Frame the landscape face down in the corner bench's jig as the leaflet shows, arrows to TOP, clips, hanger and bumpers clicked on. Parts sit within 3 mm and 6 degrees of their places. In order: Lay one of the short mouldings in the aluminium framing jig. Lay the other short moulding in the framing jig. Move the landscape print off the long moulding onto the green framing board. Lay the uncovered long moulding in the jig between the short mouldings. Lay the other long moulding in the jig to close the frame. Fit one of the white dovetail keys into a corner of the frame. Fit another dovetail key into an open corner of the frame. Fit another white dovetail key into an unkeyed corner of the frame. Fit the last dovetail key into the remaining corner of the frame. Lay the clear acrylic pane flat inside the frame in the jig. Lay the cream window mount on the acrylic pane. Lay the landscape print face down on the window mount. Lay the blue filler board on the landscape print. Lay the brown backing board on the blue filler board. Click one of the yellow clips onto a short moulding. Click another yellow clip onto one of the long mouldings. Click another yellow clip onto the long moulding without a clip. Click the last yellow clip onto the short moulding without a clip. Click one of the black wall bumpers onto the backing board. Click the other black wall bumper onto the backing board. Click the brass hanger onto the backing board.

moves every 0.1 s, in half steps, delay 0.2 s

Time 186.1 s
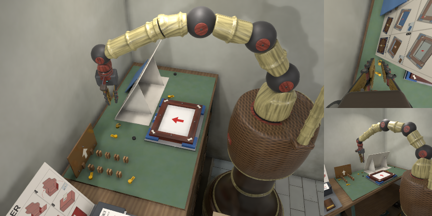C544 R432719499498599510600502497020e532613483

R513548610494516507500
R512548608493516505500
R509546607493516505500
R510544597495516504500
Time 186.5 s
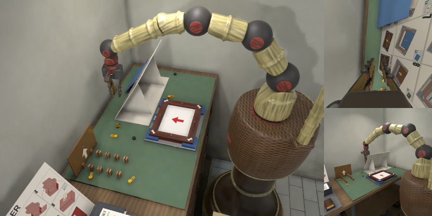C544 R434729522496600505599505484020e531619496

R511540581497512503500
R511536560
R511532543501504502500
R510528533
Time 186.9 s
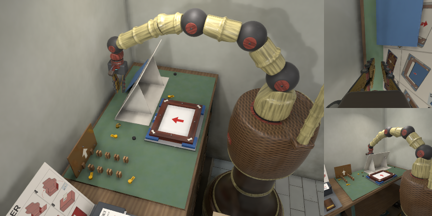C544 R435738541494600501597506474020e530626506

R509524524
R507514514
hold
hold
